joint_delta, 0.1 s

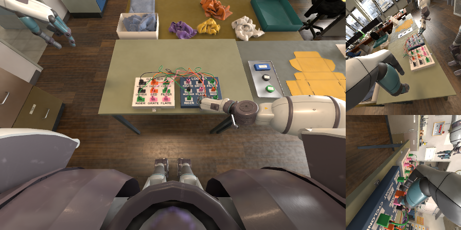R joints 73 75 -115 136 -34 -26 28, 439 -187 97, 80 1 -61, -1 100 0, 9, tips 23 38 154, 23 79 155, 9 56 79. L joints 47 74 -25 100 110 -85 -55, 556 462 352, 0 1 -100, -26 96 1, 19, tips 21 -31 153, 22 -86 155, 9 -55 93. Torso joints 562. Base. Head 0 69. Camera 94 0 696, 36 0 -93, 0 -100 0

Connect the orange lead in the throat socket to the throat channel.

R497497501498494496500491t501508498i501493498m500500500 L500500500500500500500501t500501501i500500500m500500500 B500500500
